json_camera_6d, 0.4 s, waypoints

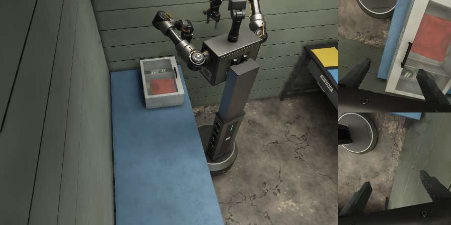R 355 -727 2118, 0 60 80, -57 -66 49, 91. L 126 -463 2110, -3 60 80, -98 16 -15, 88. Base. Camera 1772, 0 -60 -80
{"right": {"position": [0.355, -0.727, 2.118], "rotation": [-0.820, 0.456, -0.346, -0.572, -0.658, 0.489], "gripper": 0.091}, "left": {"position": [0.126, -0.463, 2.110], "rotation": [0.220, 0.787, -0.576, -0.975, 0.160, -0.153], "gripper": 0.088}, "base": [0.000, 0.000, 0.000]}

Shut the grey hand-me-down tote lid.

{"right": {"position": [0.356, -0.727, 2.118], "rotation": [-0.820, 0.456, -0.346, -0.572, -0.658, 0.490], "gripper": 0.091}, "left": {"position": [0.127, -0.465, 2.107], "rotation": [0.226, 0.777, -0.588, -0.974, 0.181, -0.135], "gripper": 0.091}, "base": [0.000, 0.000, 0.000]}
